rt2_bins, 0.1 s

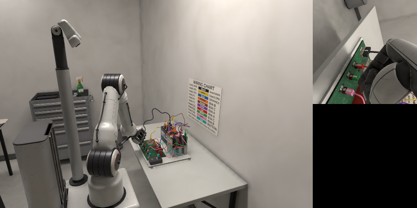R 398 521 80, 61 -2 -79, 2 100 -1, 0, tips 30 62 114, 25 65 176, 9 62 106, -14 57 94, -32 55 85. Base. Camera 17 -750 814, 34 89 -29, 93 -36 -1

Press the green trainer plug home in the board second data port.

0 126 136 130 128 128 128 255 128 128 128 128 128 128 128 128 128 128 128 128 128 128 128 128 128 128
